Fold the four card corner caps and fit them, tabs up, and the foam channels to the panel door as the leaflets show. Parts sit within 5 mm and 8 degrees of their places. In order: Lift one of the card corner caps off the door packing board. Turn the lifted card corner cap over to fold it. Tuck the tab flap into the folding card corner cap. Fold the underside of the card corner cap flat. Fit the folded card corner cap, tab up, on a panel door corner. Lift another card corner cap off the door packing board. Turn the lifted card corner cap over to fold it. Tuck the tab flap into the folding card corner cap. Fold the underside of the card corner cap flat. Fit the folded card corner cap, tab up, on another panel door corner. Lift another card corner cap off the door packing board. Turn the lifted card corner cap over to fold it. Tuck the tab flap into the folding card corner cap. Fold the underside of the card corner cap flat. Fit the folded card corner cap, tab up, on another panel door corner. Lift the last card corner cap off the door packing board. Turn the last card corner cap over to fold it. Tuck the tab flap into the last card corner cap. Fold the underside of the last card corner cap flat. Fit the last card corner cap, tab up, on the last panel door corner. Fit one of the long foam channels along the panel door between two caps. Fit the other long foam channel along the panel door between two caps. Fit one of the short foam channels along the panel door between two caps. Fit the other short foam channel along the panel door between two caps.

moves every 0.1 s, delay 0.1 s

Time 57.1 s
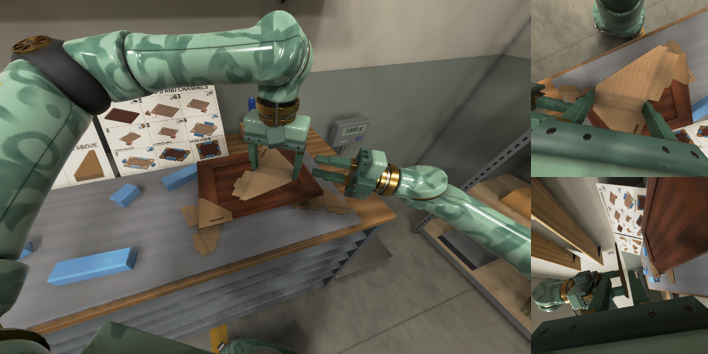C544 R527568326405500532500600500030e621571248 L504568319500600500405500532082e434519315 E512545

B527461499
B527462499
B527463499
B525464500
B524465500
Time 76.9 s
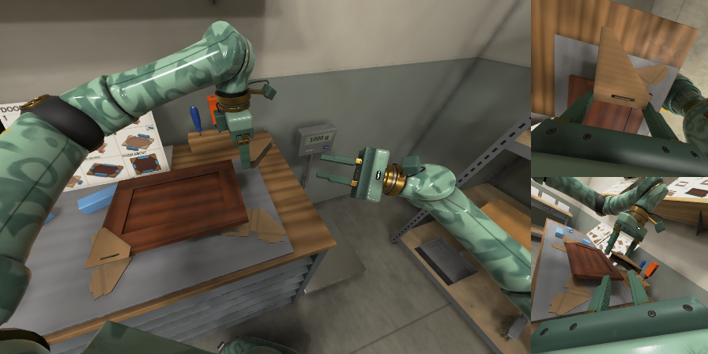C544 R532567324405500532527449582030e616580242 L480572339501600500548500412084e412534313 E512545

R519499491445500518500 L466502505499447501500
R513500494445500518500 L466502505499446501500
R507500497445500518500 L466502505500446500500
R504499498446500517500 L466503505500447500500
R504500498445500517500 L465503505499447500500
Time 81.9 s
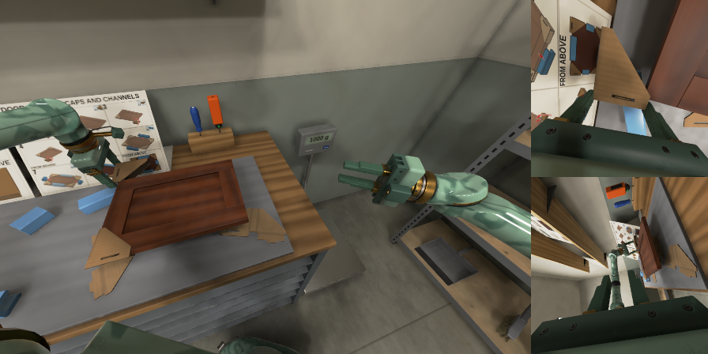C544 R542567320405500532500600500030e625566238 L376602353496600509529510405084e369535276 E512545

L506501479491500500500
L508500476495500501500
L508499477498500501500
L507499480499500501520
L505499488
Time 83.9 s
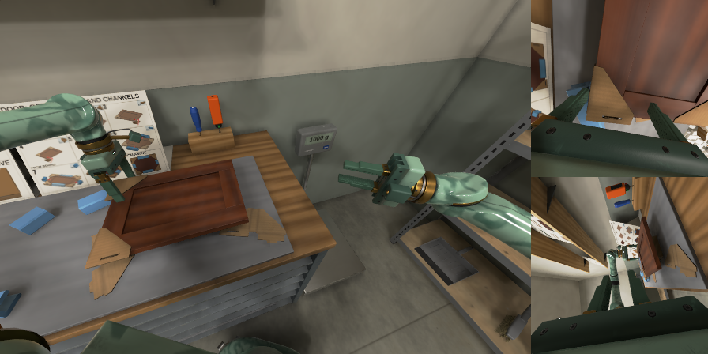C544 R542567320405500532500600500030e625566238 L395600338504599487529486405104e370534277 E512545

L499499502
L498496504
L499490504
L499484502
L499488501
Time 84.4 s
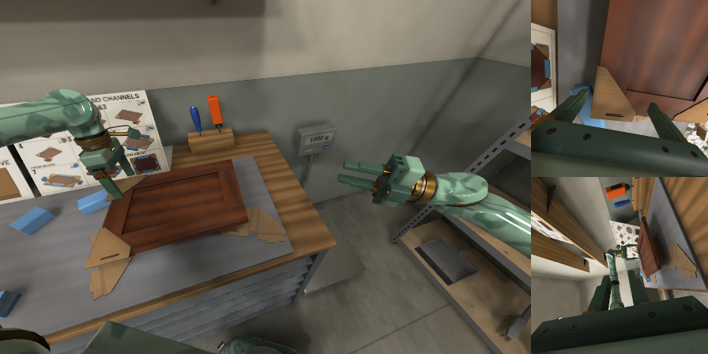C544 R542567320405500532500600500030e625566238 L394596339504599487529486405104e370533277 E512545

L500495500
hold
hold
hold
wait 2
L513500497501513499494
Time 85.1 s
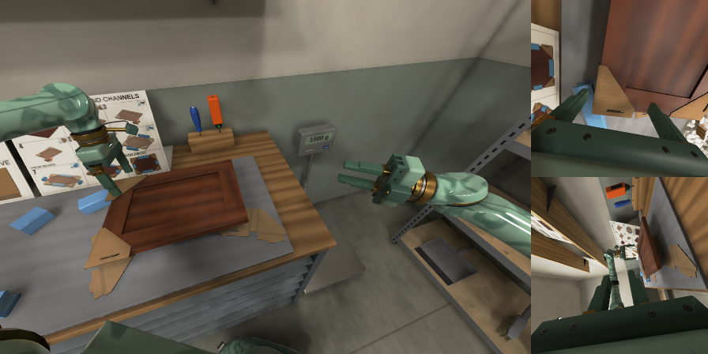C544 R542567320405500532500600500030e625566238 L394595339504599487529486405104e370533278 E512545

L527499495502528497500
L540499493503541496500
L546499492503547496500
L549499491503550495500e508495513
L550499491503551495500e510495514
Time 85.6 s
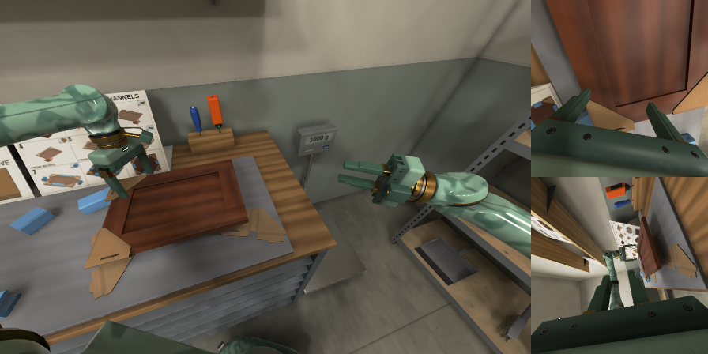C544 R542567320405500532500600500030e625566238 L411595336502599489467490406098e373532282 E512545

L550499491503552495500e512495517
L551500490503552495500
L551500491503551495500
L550499491503551495500
L550499491502551496500
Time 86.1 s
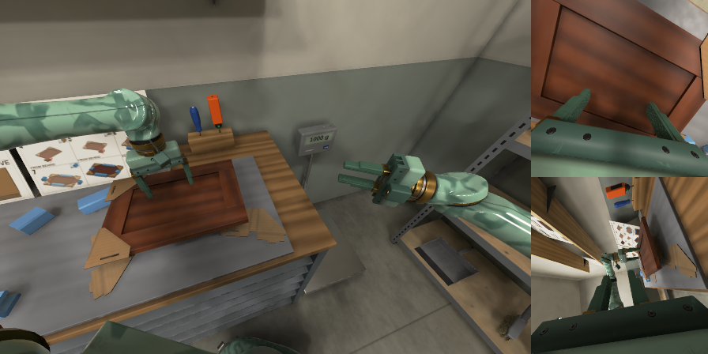C544 R542567320405500532500600500030e625566238 L437595331501600493405499470098e381530292 E512545

L551499491502552497500
L550499491502551498500
L550499491502551498500
L550500491502551498500
L550500491502552498500
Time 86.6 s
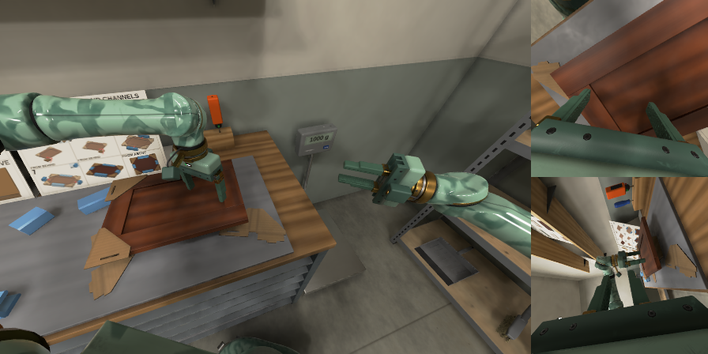C544 R542567320405500532500600500030e625566238 L463595326499600496420502559098e398531306 E512545

L550499491502552498500
L548499491502550498500
L542500492502543499500
L533500494502533499500
L518499497501518499500
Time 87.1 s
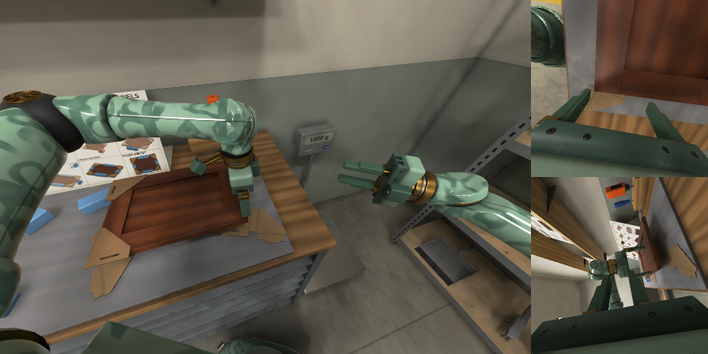C544 R542567320405500532500600500030e625566238 L487595321499600499493501600098e417535314 E512545

hold
hold
hold
hold
hold
hold
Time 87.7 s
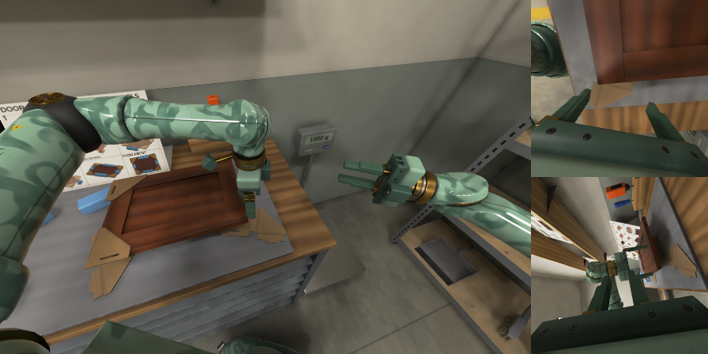C544 R542567320405500532500600500030e625566238 L490595321500600500503500600098e418536315 E512545

L500513499500501500500
L500527498501502500500
L500540497501502500500
L500544498501503499500
L500540498
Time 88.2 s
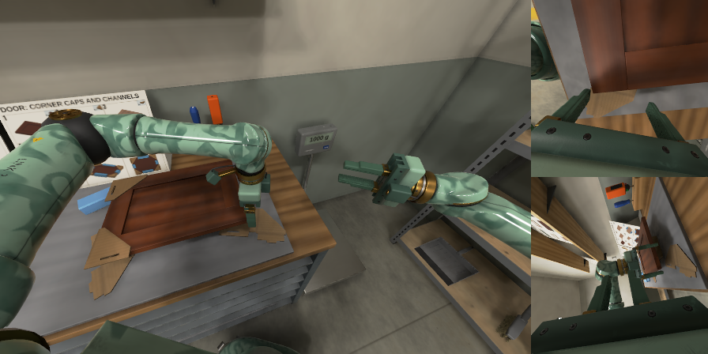C544 R542567320405500532500600500030e625566238 L491609320500600500506500600098e418545315 E512545

L500531498
L500520499500501500500
L500512500
L500505500
L499502499
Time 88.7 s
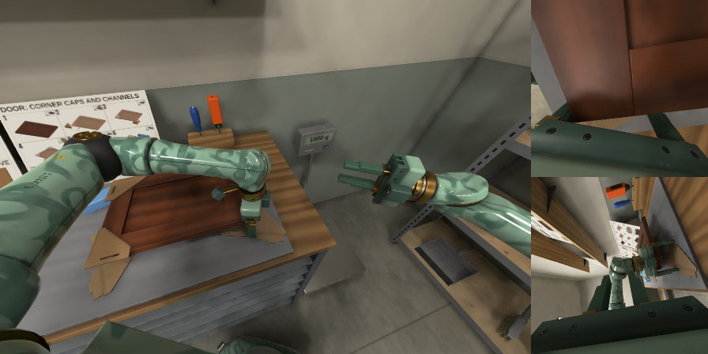C544 R542567320405500532500600500030e625566238 L491619320500600500508500600098e419552314 E512545

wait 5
L499501499
L499501499500500500479
hold
hold
hold
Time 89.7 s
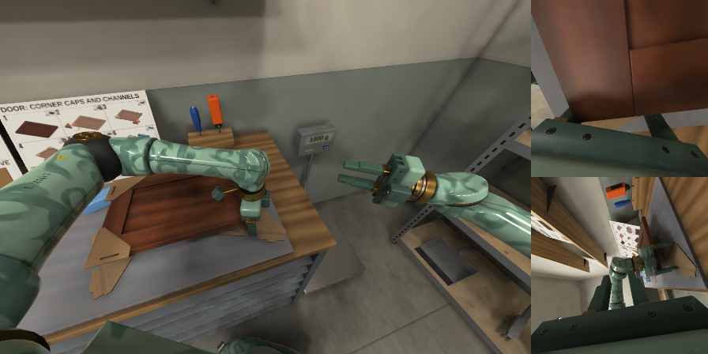C544 R542567320405500532500600500030e625566238 L491619320500600500508500600082e419552314 E512545

L500500499
L503494495
L507487488
L516482475
L525480462
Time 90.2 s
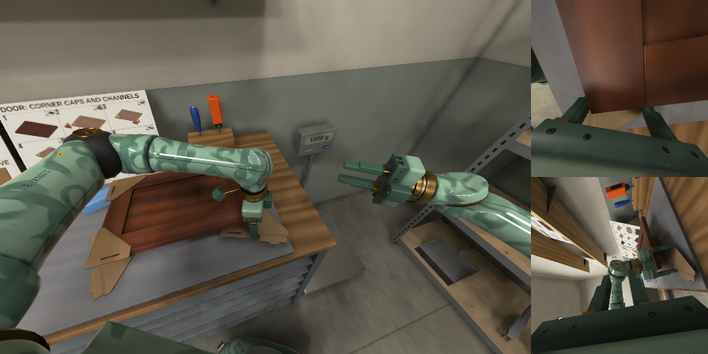C544 R542567320405500532500600500030e625566238 L494615315501600500508500600082e422549315 E512545

L531480453
L530476454500502500500
L519462472500510500500
L507449493499519500500
L500450509499533500500
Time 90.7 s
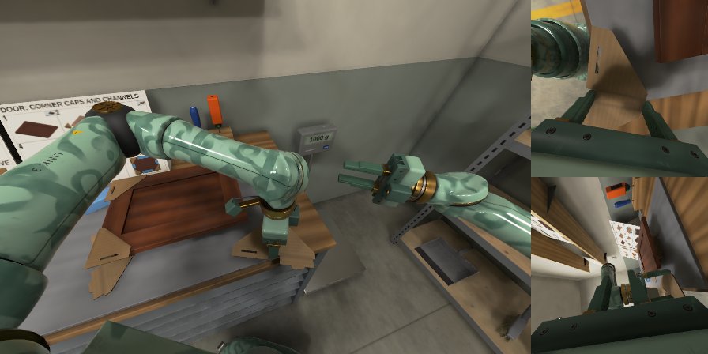C544 R542567320405500532500600500030e625566238 L504598299500600501521499598082e434536317 E512545

L498459517499544500500e492491499
L497469521500549500500e494501499
L497473521500550500500e495504500
L497474521501550500500e498504500
R498499500 L497474521500550500500e500504500
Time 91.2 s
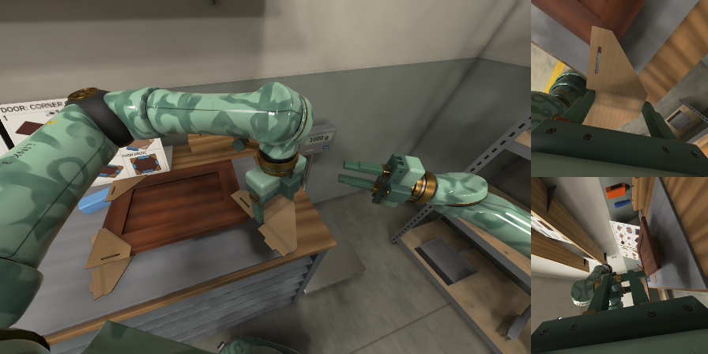C544 R542567320405500532500600500030e625566238 L504581308501600500587500549082e432535317 E512545

R485499504 L497473521500550500500e502502500
R471500509 L498475519501547500500e504502501
R463499511 L498479517501541500500
R465500511 L498484513500532500500
R478499506 L499490507500518500500
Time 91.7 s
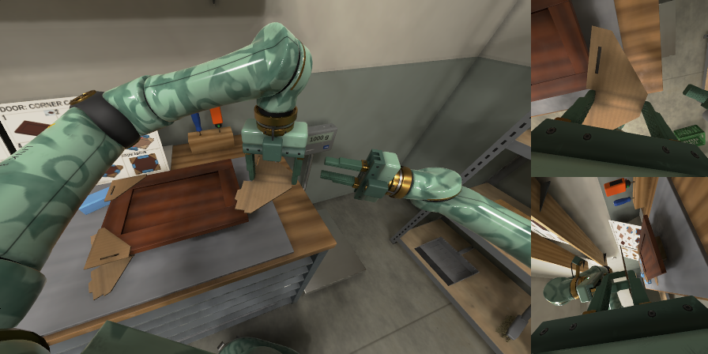C544 R528567325405500531500600500030e620568247 L503569317500600499596500473082e433535317 E512545

R492499501
R499499499
hold
L500500500500500500500
hold
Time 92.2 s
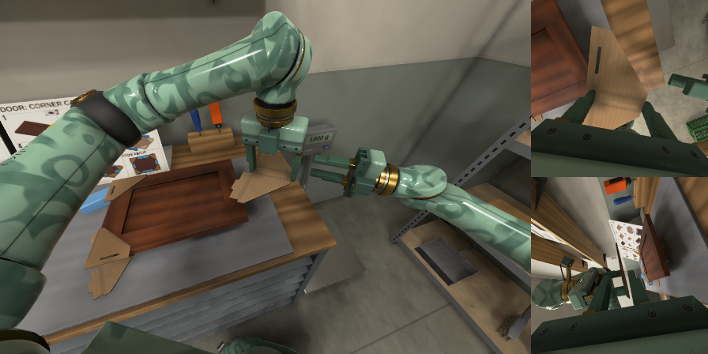C544 R526567325405500532500600500030e619568248 L503568318500600500595500468082e434535317 E512545

L500499499
hold
hold
hold
R490500503500500500492
R479500507500499500500
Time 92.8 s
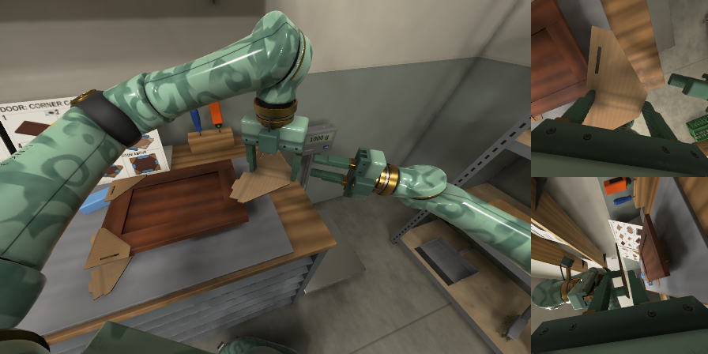C544 R526567325405500532500600500030e618569249 L503568318500600500595500468082e433535317 E512545

R471500510
R468500511500499500500
R469499509
R472500508
R478499506
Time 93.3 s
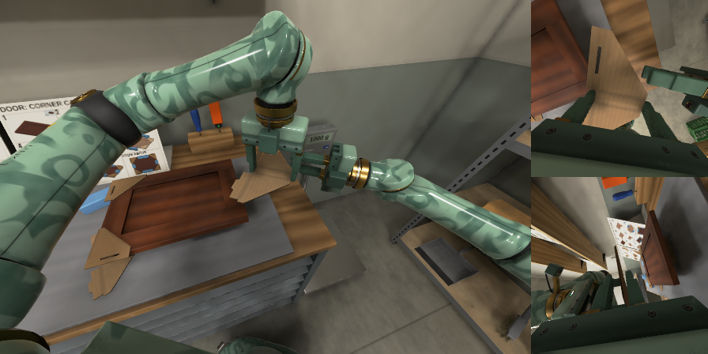C544 R511567331405500530500600500022e610570260 L503568318500600500595500468082e434535317 E512545

R484500505
R491499502
R497499500500500500478
hold
hold
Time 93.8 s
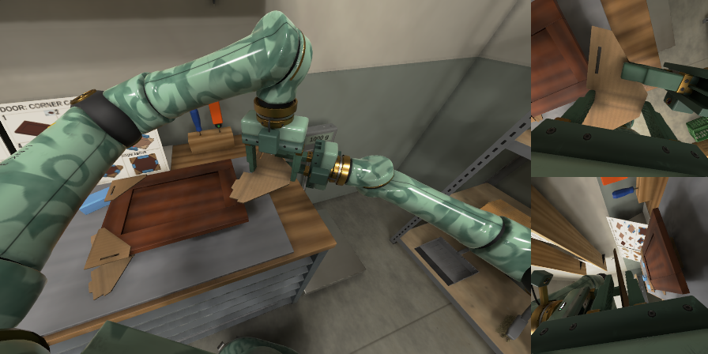C544 R505567333405500530500600500003e607570263 L503568318500600500595500468082e434535317 E512545

hold
L500500499500500500514
hold
hold
hold
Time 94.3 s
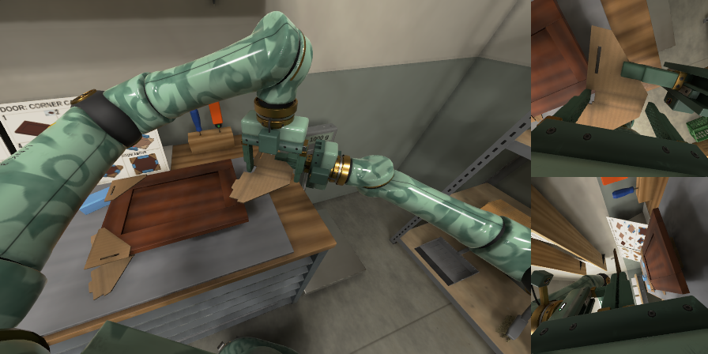C544 R505567333405500530500600500002e607570263 L503568318500600500595500468096e434535317 E512545

L499496500
L500482500502500499500
L499465501504500499500
L492450500509500498500e487451491
R500500499498500501500 L482442501514500496500
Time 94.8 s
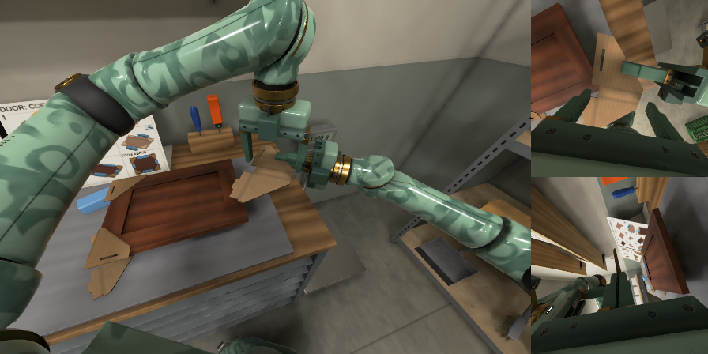C544 R505567333405500530500600500002e607570263 L501553319502600509595501468096e431524315 E512545

R499500499487500504500 L474440501518500494500
R499500499475500508500 L472442501519500494464
R500499500463500511500 L476450501516499496500
R500499500456500513500 L484462500511499497500
R500500500452500514500 L492478500506499498500
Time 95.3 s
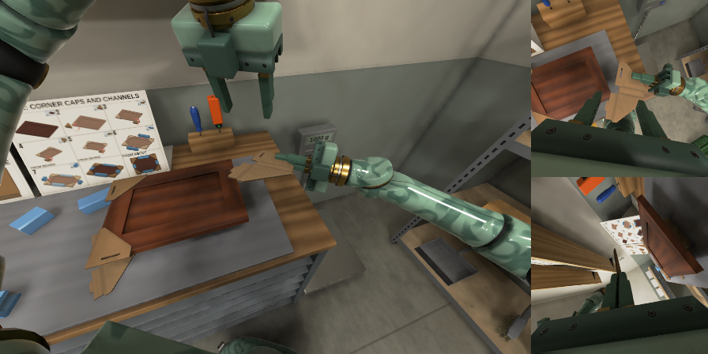C544 R505567333405499530484587453002e608567264 L490529320511593534595500469060e418506308 E512545

R500500500453500514500 L497492500
R500500500459500512500
R500499499469499509500
R500499499482499505500
hold
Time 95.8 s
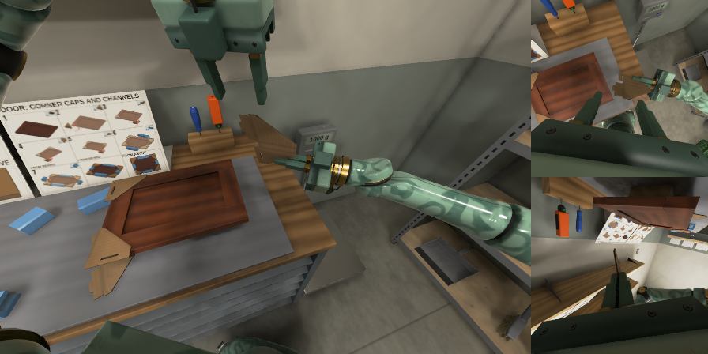C544 R505568333405500530472538412002e609562266 L489527320511593536595500469060e417505307 E512545

hold
hold
hold
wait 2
L500500500499488496464
L500502501497475491500
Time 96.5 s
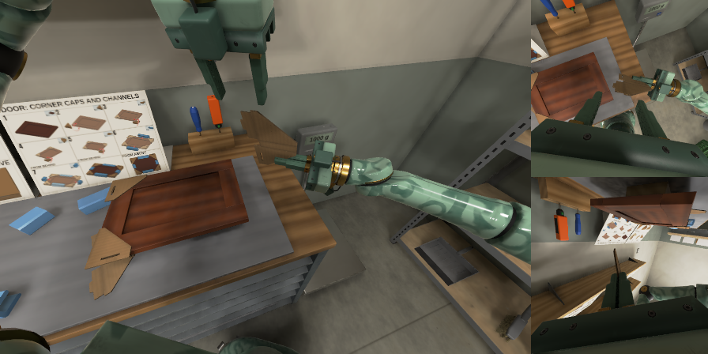C544 R505568333405500530472537411002e609561266 L489527320511593536597498475039e417505306 E512545

L499503502496463486500
L499504502495456483500
L500504502494453482500
L500504502494453482500
L500504502494453482500
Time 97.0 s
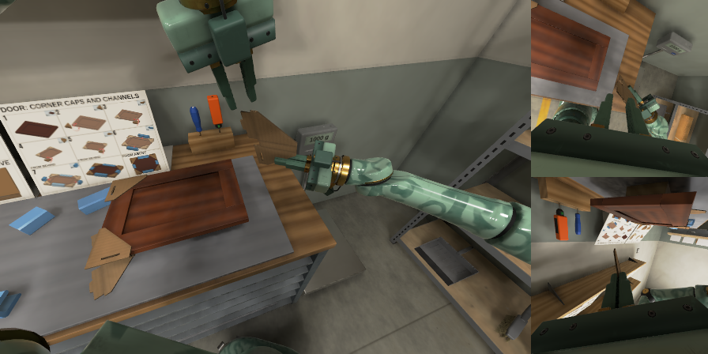C544 R505568333405500530472537412002e609561266 L489530321510593535583472549024e414499302 E512545

L500505503494454482500
L500508504495460485500
L501512505496468488500
L501514505498481493500
L501513504499493497476
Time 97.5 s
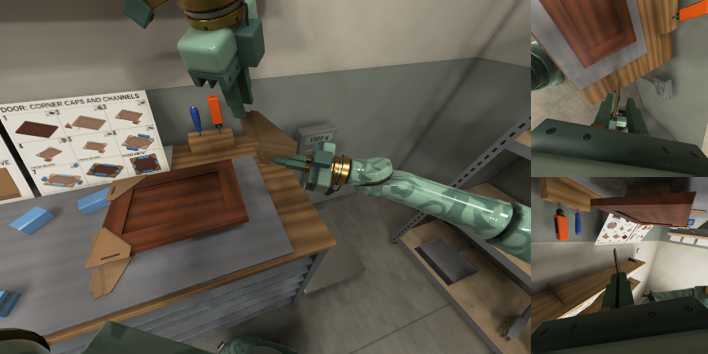C544 R505568333405500530472537412002e609561266 L490535324511593534529464589024e412496299 E512545

L501508502
hold
L500501500
R499498498502500500500 L500501499
R499498499510500498500 L499503497501501501500
R499498499519500495500 L498505493
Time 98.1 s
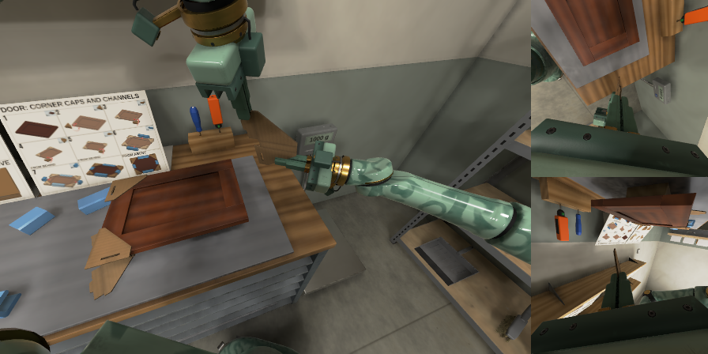C544 R505568333405500531472539412002e609562266 L490537324511593534528464589002e412497300 E512545

R499498499530500491500 L497508490
R499498498539500489500 L496510489
R498498498543500488500 L497513490
R499498498544499487500 L497515492
R499498498545499487500 L498517494
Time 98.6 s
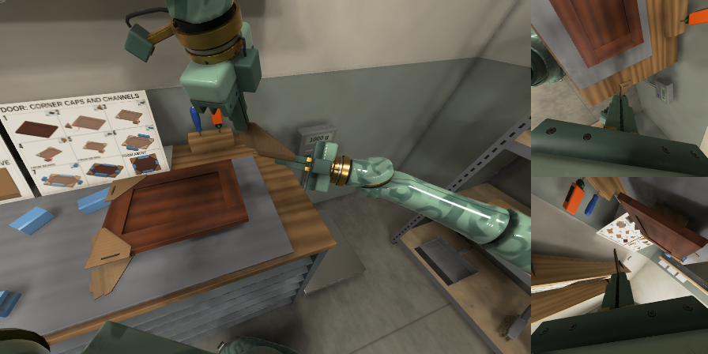C544 R506568333405500531484586452002e608567264 L488541319511593535528464589002e410498299 E512545

R498498498546499487500 L499518496
R498499498546499487500 L500518499
R499499498545500487500 L500518502
R499499499545500488500 L501517505
R499499499545499488500 L502516507
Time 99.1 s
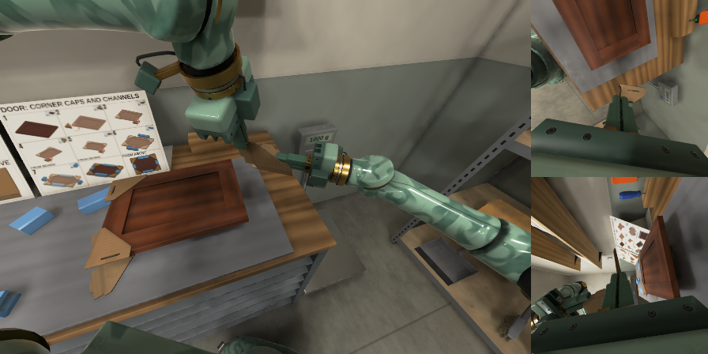C544 R505568333405500531510595530002e606573262 L488550318511593534528464589002e409502302 E512545

R499499499543499488500e495510497 L503515509
R500499498543500488500 L503513511
R499498498541500489500 L503510512501500500500
R499499498538500489500 L503508512
R499499499534499491500 L503505512
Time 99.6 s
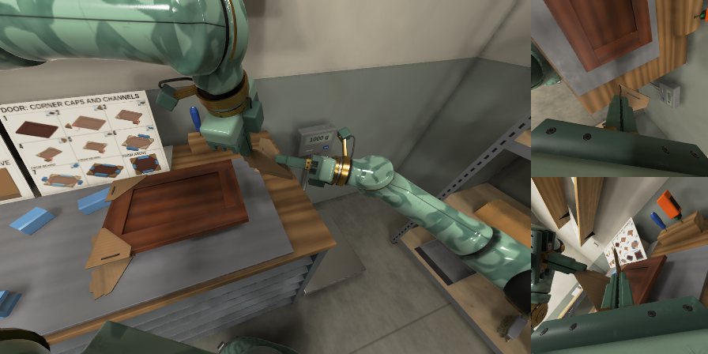C544 R505568333405500531528544585002e604578261 L489556323511593535528464589002e411506305 E512545

R500499499529499492500 L503504510
R500499499518499496500 L502502507
R500498498
hold
R500498498500499501500
